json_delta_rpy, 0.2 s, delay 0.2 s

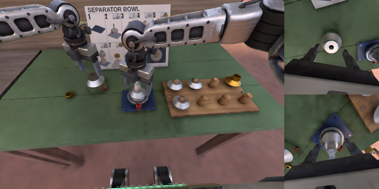R 418 1 78, 0 0 -100, -50 -87 0, 82. L 512 204 103, 0 0 -100, -40 -92 0, 76. Base. Head -3 52. Camera 116 -3 423, 62 -3 -78, -4 -100 0

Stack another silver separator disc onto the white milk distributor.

{"right": {"position": {"x": 5.2, "y": -20.9, "z": 35.3}, "rotation": {"roll": 0.1, "pitch": -0.1, "yaw": 0.0}, "grip": 0.77}}
